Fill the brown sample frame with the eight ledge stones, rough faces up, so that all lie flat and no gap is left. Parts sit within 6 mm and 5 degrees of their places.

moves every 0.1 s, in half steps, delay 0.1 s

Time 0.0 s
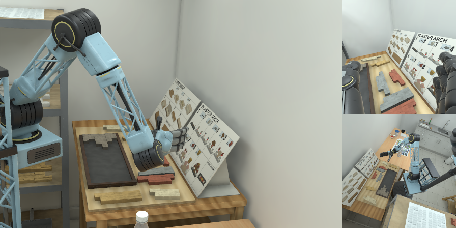C520 R503646616514508599598511485152t500408676i530590678m500590678r470590678e431545564

hold
R500498500
R500494500e500494500
R500486500e500486500
R499478502e500478500
R499472502e500472500
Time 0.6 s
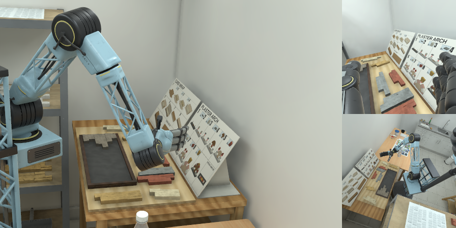C520 R503645616514507599598512485152t500408676i530590678m500590678r470590678e431544564

R500468500e500466500
R500462500e500462500
R500454500e497456501
R498448499e495452503
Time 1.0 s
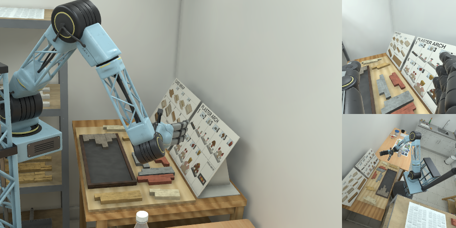C520 R503638616514508599598512485152t500408676i530590678m500590678r470590678e431537564

R498448499e497452503
R500454500e499454502
R501458503e502458501
R499460502e501460498
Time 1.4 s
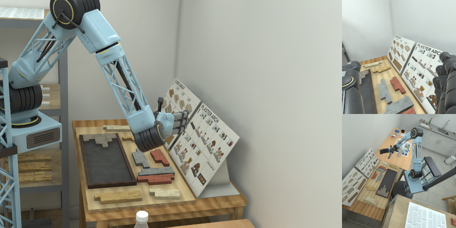C520 R503627616514508599598512485152t500408676i530590678m500590678r470590678e430527565

R498458499e500458500
R498456499e500458500
R500456500e500456500
R500456500e500456500
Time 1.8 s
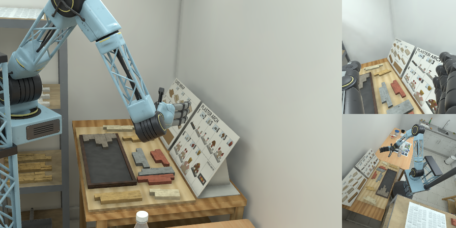C520 R503617616514507599598512485152t500408676i530590678m500590678r470590678e430516565

R500458500e501458498
R499456502e500458500
R500456500e500458500
R500458500e500458500
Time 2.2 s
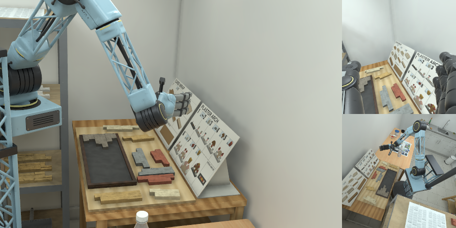C520 R503609616514507599598512485152t500408676i530590678m500590678r470590678e430509565

R500460500e501460498
R500460500e500460500
R500458500e500460500
R499458502e500458500
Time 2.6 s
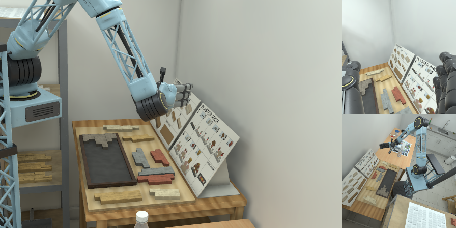C520 R503601616514508599598512485152t500408676i530590678m500590678r470590678e430500565

R499458502e502458501
R500460500e503458499
R500456500e500456500
R500456500e500456500
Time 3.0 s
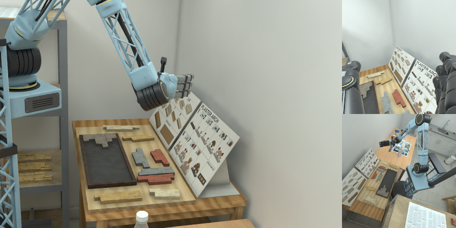C520 R503592616514508599598512485152t500408676i530590678m500590678r470590678e430491565

R498454499e499456502
R500456500e500458500
R500458500e501458498
R500458500e501458498
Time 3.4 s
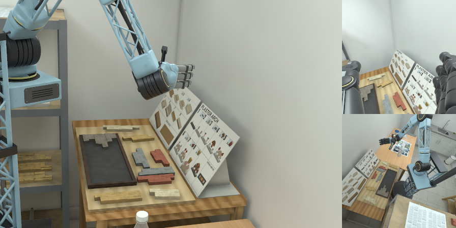C520 R503583616514507599598512485152t500408676i530590678m500590678r470590678e430482565

R500456500e500456500
R499456502e500456500
R499456502e500456500
R500458500e500458500
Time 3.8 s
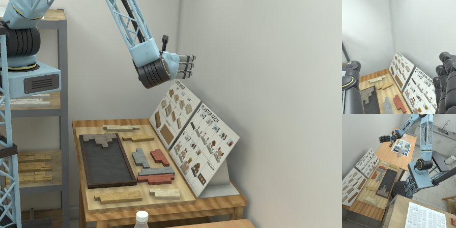C520 R503574616514508599598512485152t500408676i530590678m500590678r470590678e430473565

R500458500e500458500
R498456499e500458500
R498456499e500456500
R500458500e501458498
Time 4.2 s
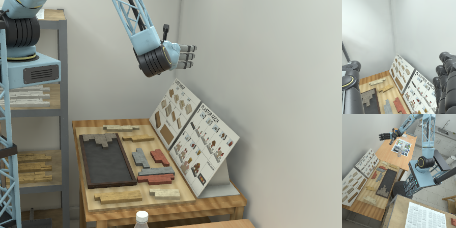C520 R503565616514507599598512485152t500408676i530590678m500590678r470590678e430464565

R499458502e503458499
R500456500e500456500
R500454500e499456502
R500458500e500458500
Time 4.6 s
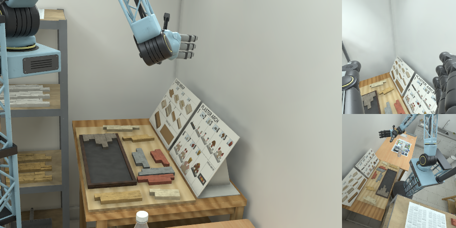C520 R503556616514507599598512485152t500408676i530590678m500590678r470590678e430455565

R499466502e503462497
R500472500e506468494
R500478500e505476497
R500486500e502484501
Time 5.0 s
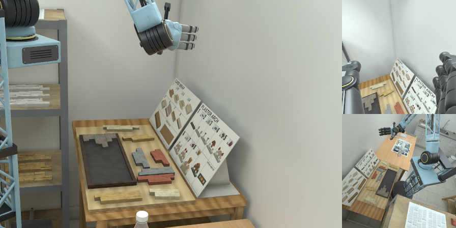C520 R503548616514507599598511485152t500408676i530590678m500590678r470590678e431447564

R499492502
hold
hold
hold
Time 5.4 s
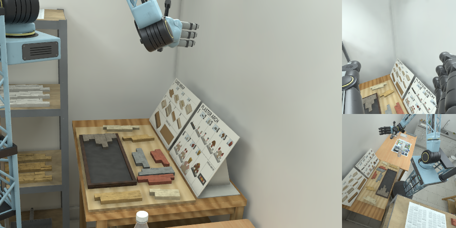C520 R503546616514508599598512485152t500408676i530590678m500590678r470590678e431445564

R486528510491496508500t500502500i500498500m500498500r500498500
R472560520482490517500t500506500i500494500m500494500r500494500
R465582531475486525500t500508500i500491500m500491500r500491500
R462592532472484529500t500510500i500491500m500491500r500491500
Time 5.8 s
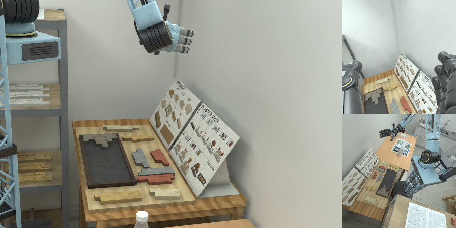C520 R499555619509516598598518488150t500412676i530585679m500585679r470585679e433445566

R458598532469484530500t500510499i500491499m500491499r500491499
R455600529465482529500t500508499i500490499m500490499r500490499
R454600525464482526500t500507500i500490500m500490500r500490500
R455598521462482525500t500506500i500490500m500490500r500490500
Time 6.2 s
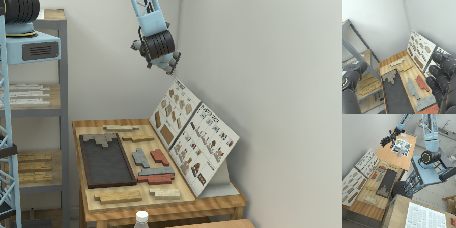C520 R490576625491537593593537494125t500423676i530572678m500572678r470572678e441448573

R455598515460482525500t500507500i500489500m500489500r500489500
R455600510457482522500t500507499i500489500m500489500r500489500
R456602507455482517500t500508499i500489500m500489500r500489500
R457602503453482514500t500509500i500489500m500489500r500489500
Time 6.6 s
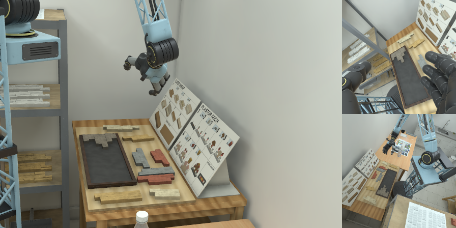C520 R480598628473557577586551492105t500431676i530559678m500559678r470559678e450453583

R461606498450480511500t500509500i500489500m500489500r500489500
R466606495449480507500t500510500i500489500m500489500r500489500
R474606496448480500500t500510500i500490500m500490500r500490500
R480606496447478493500t500510500i500495500m500495500r500495500
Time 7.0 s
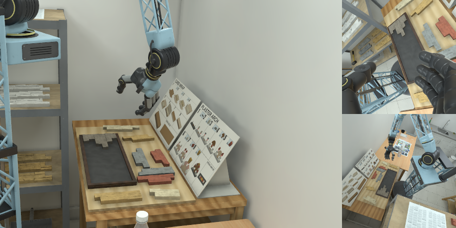C520 R472621627460576551583554486081t500441676i530546678m500546678r470546678e460459599

R491606501451478484500t500510500i500496500m500496500r500496500e532534609
R501606509453476476500t500511500e528536593
R512602523463474467500t500502500e524540580
R520598540473474460500t500509499i500494499m500494499r500494499e522542575
